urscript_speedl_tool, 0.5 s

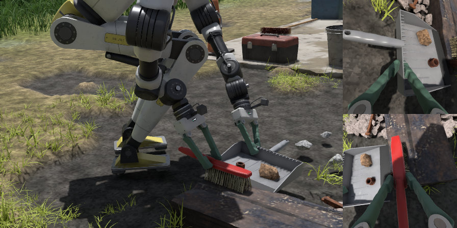R 95 579 1250, 45 84 -29, -66 10 -75, 35. L 270 641 1446, 18 78 -60, -72 -31 -62, 2. Camera 724, -2 32 95, 100 6 0

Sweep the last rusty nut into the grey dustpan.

speedl(in_tool([-0.015, -0.148, 0.022, 0.00, 0.00, 0.00]), a=5) # right
rq_move(202) # right
speedl(in_tool([0.000, 0.000, 0.000, 0.00, 0.00, 0.00]), a=5) # left
rq_move(255) # left
